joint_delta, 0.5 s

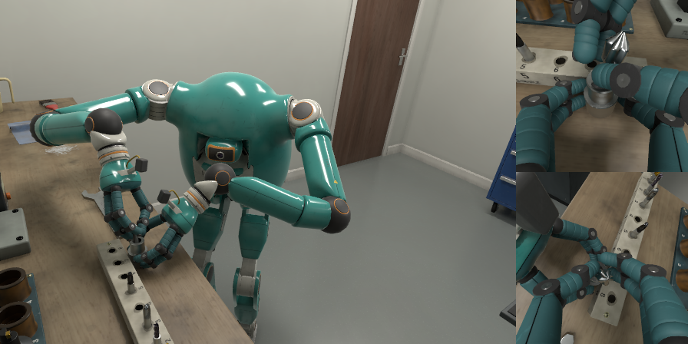R joints 89 59 -45 108 -106 69 -98, 583 -56 85, 44 49 -75, 89 -33 31, 3, tips 0 -11 144, 12 6 144, -12 12 146. L joints 75 37 -44 112 -146 64 -53, 582 -56 27, 63 -56 -54, -66 -75 0, 33, tips 0 25 145, 12 -25 146, -12 -26 146. Torso joints 407. Camera 1144 271 539, -89 -14 -44, -19 98 8

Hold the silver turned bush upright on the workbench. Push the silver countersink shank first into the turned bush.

R506500505464519498463519t500491501i500511502m500507500 L500500500500500499500485t500491497i500507498m500509498
